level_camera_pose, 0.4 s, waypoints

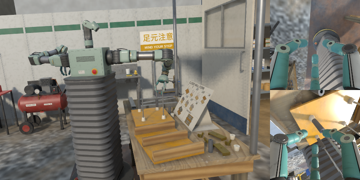R 189 396 1715, -32 86 -39, -54 -51 -67, 40, tips 0 -28 146, 24 14 147, -24 14 146. L -696 223 2031, 0 100 0, 73 0 69, 41, tips 0 28 146, 25 -14 147, -25 -14 147. Base. Camera 537, -1 21 98, 100 7 0
R547599679468586461446449433040t500500500i500500500m500500500 L326556758500600500573500569041t500500500i500500500m500500500 B500500500

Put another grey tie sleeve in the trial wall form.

R547565679498600497438496422041 Li501500500
